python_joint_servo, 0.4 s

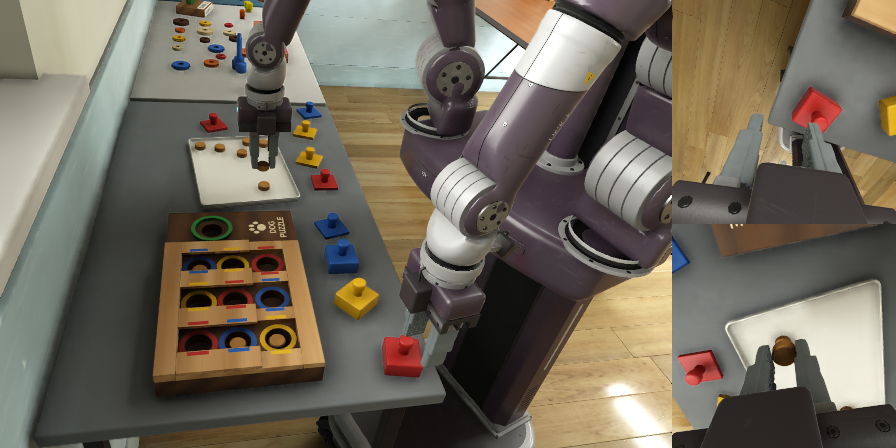R joints 29 17 28 113 -1 23 -100, 335 -346 89, -1 0 -100, 95 -32 -1, 23. L joints -5 8 30 120 0 22 -4, 337 163 109, -1 0 -100, -17 -99 0, 40. Torso joints 637. Base. Camera 701 445 603, -46 -65 -60, -86 50 12
right.servo_j([0.513, 0.289, 0.497, 1.966, -0.026, 0.398, -1.737])
right.gripper.move(0.023)
left.servo_j([-0.093, 0.137, 0.527, 2.100, -0.007, 0.382, -0.074])
left.gripper.move(0.040)
torso.move(0.637)
base.move(0.000, 0.000, 0.000)

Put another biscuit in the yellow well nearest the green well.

right.servo_j([0.211, 0.350, 0.469, 1.879, 0.010, 0.449, -1.468])
right.gripper.move(0.019)
left.servo_j([-0.155, 0.150, 0.552, 2.108, 0.012, 0.339, -0.160])
